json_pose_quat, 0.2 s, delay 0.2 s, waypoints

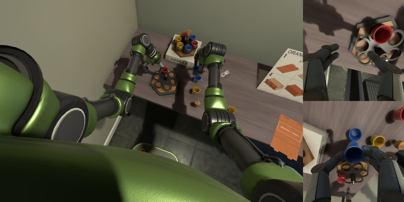R 695 -64 964, -3 -2 -100, -87 -49 3, 36, tips 0 -27 145, 12 27 146, -12 27 146. L 616 199 932, 0 2 -100, 18 -98 -2, 68, tips 0 43 146, 12 -42 147, -12 -42 147. Base. Camera 91 21 1717, 37 13 -92, 34 -94 0
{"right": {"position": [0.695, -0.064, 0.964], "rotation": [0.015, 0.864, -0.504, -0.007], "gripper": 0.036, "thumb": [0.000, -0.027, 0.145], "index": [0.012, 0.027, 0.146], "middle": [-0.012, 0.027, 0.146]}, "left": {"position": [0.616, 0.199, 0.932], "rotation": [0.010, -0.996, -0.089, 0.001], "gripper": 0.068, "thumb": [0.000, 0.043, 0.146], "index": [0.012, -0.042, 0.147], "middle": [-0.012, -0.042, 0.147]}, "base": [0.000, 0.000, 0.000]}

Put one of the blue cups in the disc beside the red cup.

{"right": {"position": [0.674, 0.047, 0.960], "rotation": [0.015, 0.898, -0.439, -0.007], "gripper": 0.022, "thumb": [0.000, -0.018, 0.143], "index": [0.012, 0.020, 0.145], "middle": [-0.012, 0.019, 0.145]}, "left": {"rotation": [0.011, -0.996, -0.092, 0.001], "middle": [-0.012, -0.043, 0.147]}}
